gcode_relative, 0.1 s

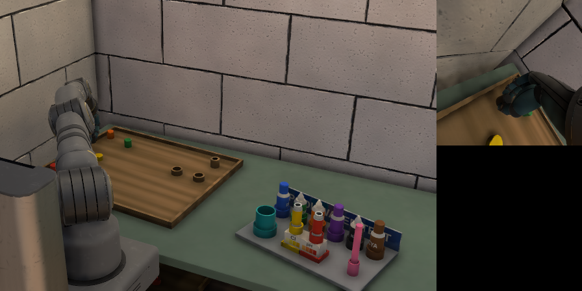R 612 383 916, 1 0 -100, 97 26 0, 16, tips 13 24 104, 20 53 105, 5 53 105. Base. Camera -744 -634 1692, 82 36 -44, 41 -91 2

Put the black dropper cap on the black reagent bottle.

G91 G1 X0.0 Y0.0 Z0.0 A0.0 B0.0 C0.0 S1.6
